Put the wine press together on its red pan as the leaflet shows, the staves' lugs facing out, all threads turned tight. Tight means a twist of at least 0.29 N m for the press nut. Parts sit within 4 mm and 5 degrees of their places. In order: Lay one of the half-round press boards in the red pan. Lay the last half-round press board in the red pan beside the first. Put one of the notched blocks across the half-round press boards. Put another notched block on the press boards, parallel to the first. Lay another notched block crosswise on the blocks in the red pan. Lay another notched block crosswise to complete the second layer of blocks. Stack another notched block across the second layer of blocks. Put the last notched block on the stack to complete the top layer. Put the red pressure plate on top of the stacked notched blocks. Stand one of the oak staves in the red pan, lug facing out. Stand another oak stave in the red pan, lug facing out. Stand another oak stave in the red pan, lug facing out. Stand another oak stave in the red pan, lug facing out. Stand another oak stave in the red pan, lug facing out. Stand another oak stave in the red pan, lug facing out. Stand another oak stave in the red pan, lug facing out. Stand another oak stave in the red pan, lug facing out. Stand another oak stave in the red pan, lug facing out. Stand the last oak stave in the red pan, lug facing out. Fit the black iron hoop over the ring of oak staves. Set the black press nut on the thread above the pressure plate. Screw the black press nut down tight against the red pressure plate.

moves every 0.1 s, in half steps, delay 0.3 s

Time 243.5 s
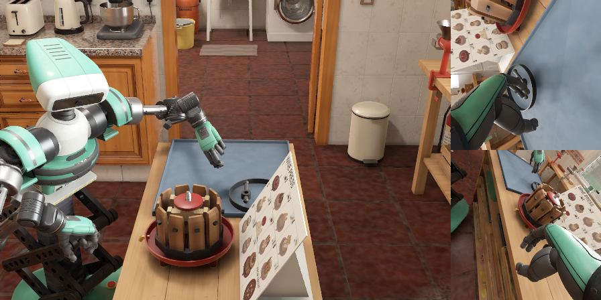C527 R410713535504600501565496576030t515524624i523569625m507569626r490540566l479539559e342715553 L492726683544583534476474594052t515487625i524420626m507419626r490460566l478461560e449714763

R599470551504520502500e540458497 L527496496498496504500t500515499i500486499m500485500
R608470562507528505500e554470505 L534496494497496506500
R610472573509538507500e563482512 L540498493495494507500
R608474578510546506500 L546504492493492511500
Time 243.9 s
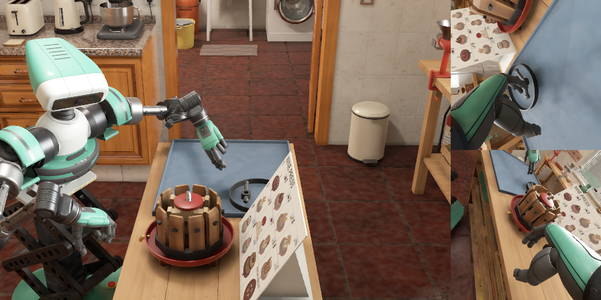C527 R420709540503600502568497574056t515511624i523583626m506583625r490540566l479539559e347709552 L494725683543583534476474594085t515503625i524403626m507403626r490460566l478461560e450714761

R606476582512552505500 L551504491490488515500
R602480584515554505500 L554506489487486517500
R601484589514554504500 L558506489485484518500
R596488592513554502500 L561510490483484519500
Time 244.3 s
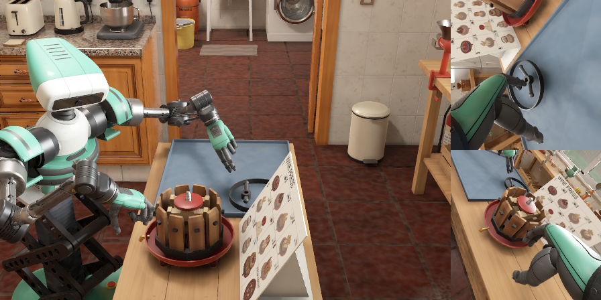C527 R442703554499600507584497554060t515509624i523584625m507584626r490540566l479539559e359703555 L502725682537587533473476593096t515511623i524395625m507395626r490460566l478461560e453715756

R593492596514554501500 L559510491482484520500
R590494598516554500500e555490530 L559510491481484518500
R587500602515552498500e555490535 L559512491482482517500
R584506604514552496500e556494541 L559514491482482517500
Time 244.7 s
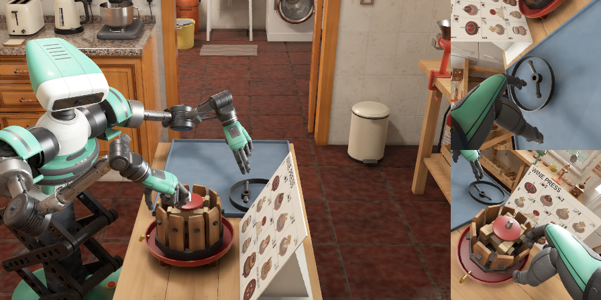C527 R462699573499599517598497519060t515509624i523584625m507584626r490540566l479539559e372702560 L513727680521594527466481592096t515511623i524395625m507394626r490460566l478461560e456717748

R580512606516554495500e559498549 L559514491480484517500
R575518609515554494500e559498553 L559514493480484517500
R569528610515554494500 L556516493480484514500
R565538610514554492500 L553518492482484513500
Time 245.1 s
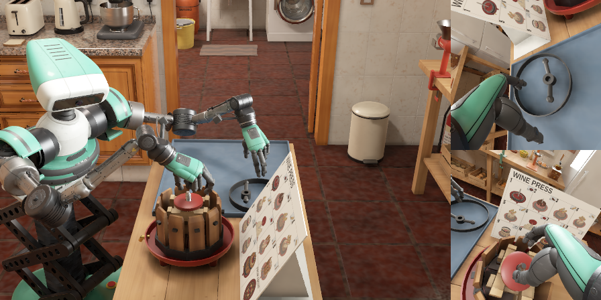C527 R480699594507596527598498482060t515509624i523584625m507584626r490540566l479539559e383700568 L525730677505599516457488589096t515511623i524395625m507394626r490460566l478461560e459717740

R556552608513552490500 L549516492483486510500
R548566606512550488500 L544516493486488508500
R537584594508542490500e536528569 L538516494490492506500
R527596582507534491500e526514552 L534516494492494502500
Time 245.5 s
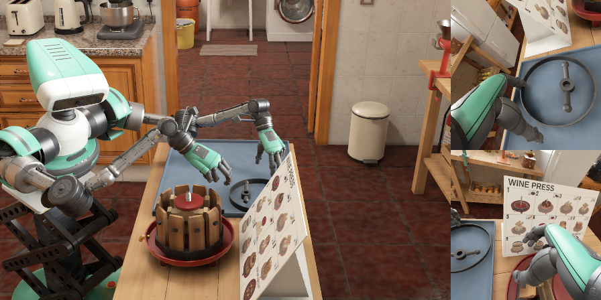C527 R495705617522592531584499446060t515509624i523584625m507584626r490540566l479539559e395700580 L536733675492600501448495585096t515511623i524395625m507394626r490460566l478461560e462716732

R515602558506524494500e514500529 L526516497
R507600535504516495500e507496512 L519516496
R503576517e502492503 L512510497500498500500
R500554507502504499500e502492499 L506510499
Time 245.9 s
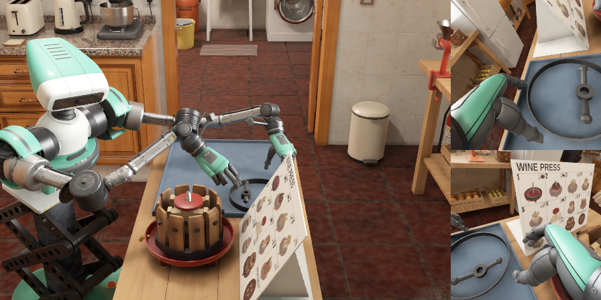C527 R503721637536589529564499423060t515509624i523584625m507584626r490540566l479539559e403704594 L545736674487599492443499582096t515511623i524395625m507394626r490460566l478461560e464711725

R498526501e501492497
hold
hold
hold
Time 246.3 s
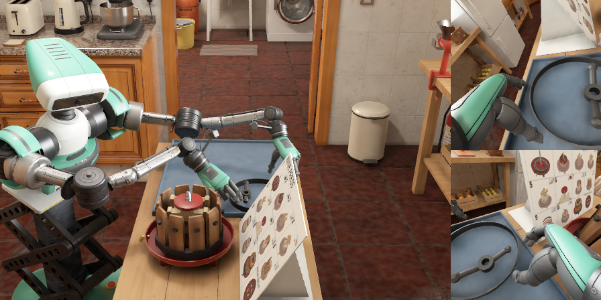C527 R504738642541587528558499419060t515509624i523584625m507584626r490540566l479539559e403703596 L547739674487599491442500581096t515511623i524395625m507394626r490460566l478461560e464710722

hold
hold
Li499499500m499501500
Li497499500m498517499
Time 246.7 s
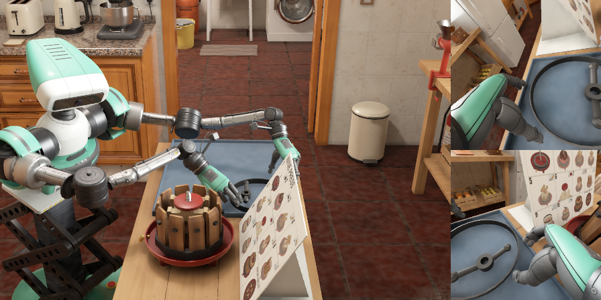C527 R504739642540587528558499418060t515509624i523584625m507584626r490540566l479539559e403703595 L548740674487599491442500581096t515511623i524395625m507394626r490460566l478461560e464710722

Lt500501500i494499500m498545485
Li493499499m500556461
Lm501539454
Lm502515466
Li499498499
hold
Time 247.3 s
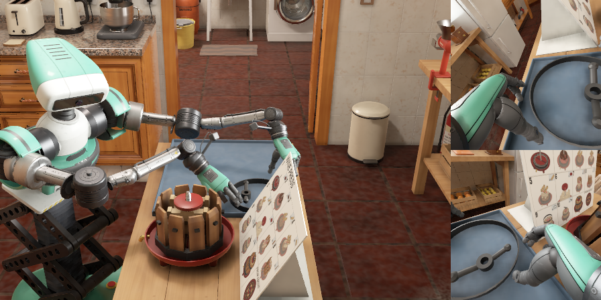C527 R504739642540587528558499418060t515509624i523584625m507584626r490540566l479539559e403703595 L548740674487599491442500581079t515512623i518395624m505441608r490460566l478461560e464710722

hold
Ri500502500
Rt500495501i499507501m499489496
Rt500487500i495514500m498470480
